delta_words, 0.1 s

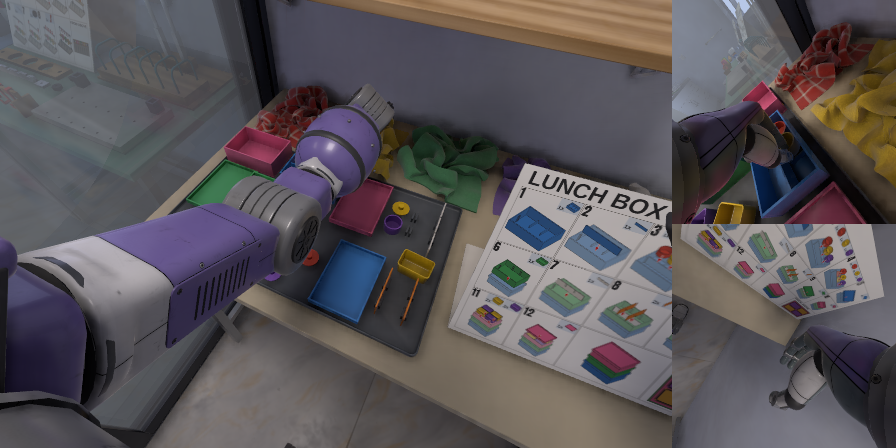R 327 285 -8, -9 55 -83, 68 64 36, 46, tips 15 16 124, 21 78 125, 4 78 125, -12 79 122. L -27 524 539, -1 100 -3, 83 -1 -56, 0, tips 15 -42 124, 16 -54 125, 7 -45 63, -10 -44 56. Base. Head 24 54. Camera 566, 0 81 59, 100 0 0

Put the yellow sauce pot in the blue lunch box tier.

R right 0 close 1t500500501i500500500m500500500r500500500 L right 2 down 4 near 1 tipaway 2 tipleft 2t502488496i502512495m500500500r500500500 B500500500 E500500
